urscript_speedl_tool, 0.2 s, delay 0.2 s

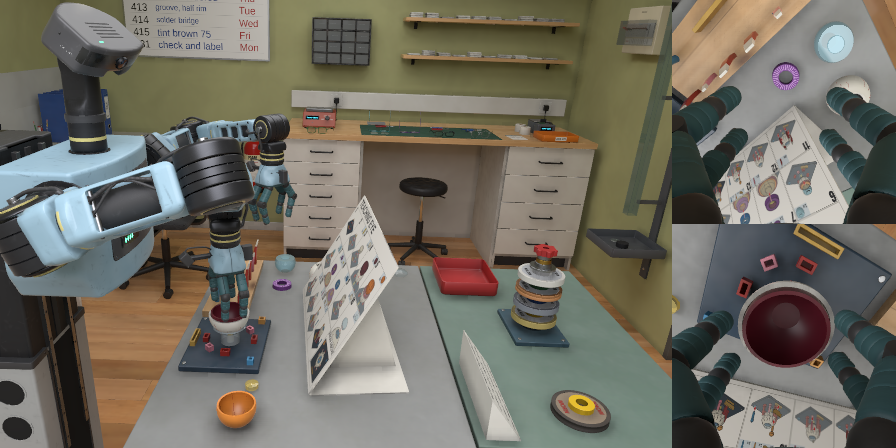R -206 531 955, 1 100 0, -43 0 90, 72, tips 19 -44 131, 19 44 131, -19 44 131, -19 -44 131. L -148 440 1261, 0 100 0, 65 0 76, 60, tips 19 38 131, 19 -38 131, -19 -38 131, -19 37 131. Base. Camera 638, 1 34 94, 100 -3 0

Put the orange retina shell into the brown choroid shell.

speedl(in_tool([0.054, -0.254, 0.029, 0.00, 0.00, 0.00]), a=5) # right
rq_move(99) # right
set_thumb([0.000, -0.006, 0.000]) # right
set_index([0.000, 0.008, -0.001]) # right
set_middle([0.000, 0.008, -0.001]) # right
set_ring([0.000, -0.012, 0.002]) # right
speedl(in_tool([0.000, 0.000, 0.000, 0.00, 0.00, 0.00]), a=5) # left
rq_move(118) # left
set_thumb([0.000, 0.000, 0.000]) # left
set_index([0.000, 0.000, 0.000]) # left
set_middle([0.000, 0.000, 0.000]) # left
set_ring([0.000, 0.000, 0.000]) # left
set_base([0.000, 0.000, 0.00])
